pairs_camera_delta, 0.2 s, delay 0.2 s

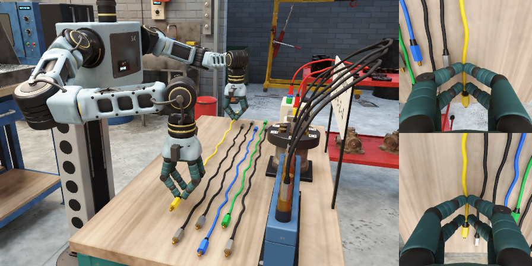R -37 127 739, 0 94 35, 96 10 -27, 0, tips 19 -4 131, 19 9 132, -19 10 132, -19 -8 131. L 141 -69 1283, 1 94 34, -95 -10 30, 0, tips 18 3 129, 19 -10 130, -19 -10 129, -19 7 128. Base. Camera 417, 0 -94 -34

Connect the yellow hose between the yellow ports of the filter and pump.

R: position x=+0 y=-29 z=-7 rotation rx=+4.3 ry=+3.0 rz=-0.6 thumb thumb_x=+0 thumb_y=+32 thumb_z=-25 index index_x=+0 index_y=-48 index_z=-44 middle middle_x=+0 middle_y=-47 middle_z=-43 ring ring_x=+0 ring_y=+46 ring_z=-43 | L: position x=-1 y=-18 z=-7 rotation rx=-3.7 ry=-0.8 rz=+0.8 thumb thumb_x=+0 thumb_y=-28 thumb_z=-21 index index_x=+0 index_y=+43 index_z=-37 middle middle_x=+0 middle_y=+39 middle_z=-33 ring ring_x=+0 ring_y=-39 ring_z=-34
